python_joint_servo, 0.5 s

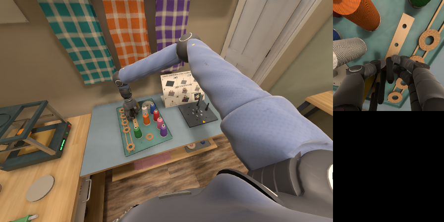R joints 95 10 -117 85 -64 7 51, 804 45 47, 0 0 -100, -40 92 0, 11, tips 0 -18 177, 15 17 178, -15 15 178. Torso joints 778. Base. Camera 135 -28 764, 65 -21 -73, -31 -95 0
arm.servo_j([1.663, 0.179, -2.050, 1.477, -1.121, 0.130, 0.893])
arm.gripper.move(0.011)
arm.move_thumb(0.000, -0.018, 0.177)
arm.move_index(0.015, 0.017, 0.178)
arm.move_middle(-0.015, 0.015, 0.178)
torso.move(0.778)
base.move(0.000, 0.000, 0.000)

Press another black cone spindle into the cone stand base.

arm.servo_j([1.692, 0.189, -2.030, 1.500, -1.146, 0.146, 0.902])
arm.gripper.move(0.000)
arm.move_thumb(0.000, 0.006, 0.164)
arm.move_index(0.015, -0.003, 0.169)
arm.move_middle(-0.015, -0.004, 0.170)
